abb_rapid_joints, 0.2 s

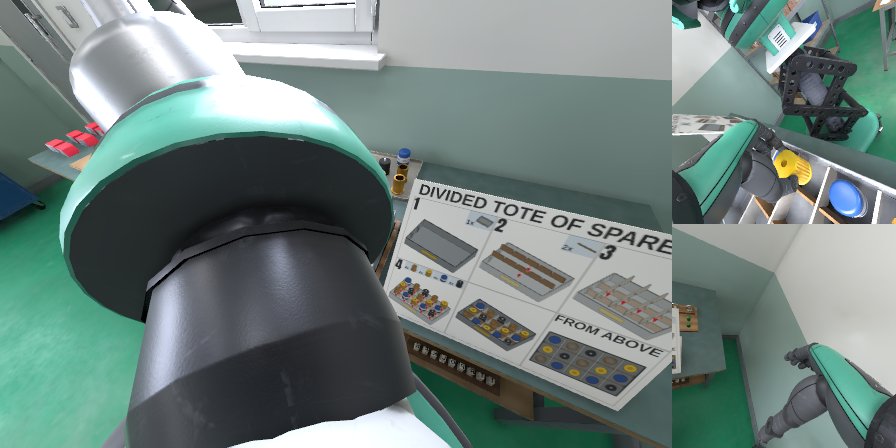R joints 10 124 32 102 117 -79 28, 418 -310 527, 0 0 -100, 100 0 0, 96, tips 15 -12 123, 21 106 124, 4 106 125, -13 107 122, -28 104 102. L joints 28 140 -90 122 -14 61 27, 76 435 125, 1 -10 -99, -12 99 -10, 21, tips 15 -22 124, 15 -70 125, 7 -45 62, -10 -43 56, -22 -42 51. Torso joints 282. Base. Head 71 48. Camera 63 75 532, 15 63 -76, 94 -33 -8
T_ROB_R: MoveAbsJ [9.8,123.9,31.6,102.4,116.6,-79.2,28.0], vmax, fine, tool0;
T_ROB_R: g_MoveTo 96.0;
T_ROB_R: Set_thumb [15.0,-12.0,123.1];
T_ROB_R: Set_index [21.1,105.6,124.2];
T_ROB_R: Set_middle [4.0,106.3,125.3];
T_ROB_R: Set_ring [-12.5,106.7,121.6];
T_ROB_R: Set_little [-28.1,104.4,102.2];
T_ROB_L: MoveAbsJ [27.9,139.6,-90.0,122.2,-13.6,61.5,27.5], vmax, fine, tool0;
T_ROB_L: g_MoveTo 21.0;
T_ROB_L: Set_thumb [15.1,-21.5,124.2];
T_ROB_L: Set_index [14.9,-70.3,125.3];
T_ROB_L: Set_middle [6.7,-44.8,62.3];
T_ROB_L: Set_ring [-9.9,-43.1,55.7];
T_ROB_L: Set_little [-22.1,-42.0,50.7];
Set_torso [281.5];
Set_base [0.0,0.0,0.0];
Set_head [70.7,48.4];

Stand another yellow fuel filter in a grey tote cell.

T_ROB_R: MoveAbsJ [9.7,124.0,31.7,102.4,116.6,-79.2,28.0], vmax, fine, tool0;
T_ROB_R: Set_thumb [14.9,-12.0,123.1];
T_ROB_L: MoveAbsJ [27.8,139.4,-89.9,122.2,-13.6,61.4,27.6], vmax, fine, tool0;
T_ROB_L: g_MoveTo 6.0;
T_ROB_L: Set_thumb [16.0,-33.2,122.0];
T_ROB_L: Set_index [16.2,-59.3,123.2];
T_ROB_L: Set_middle [6.7,-44.8,62.2];
T_ROB_L: Set_ring [-10.0,-43.3,55.6];
T_ROB_L: Set_little [-21.5,-42.1,51.3];
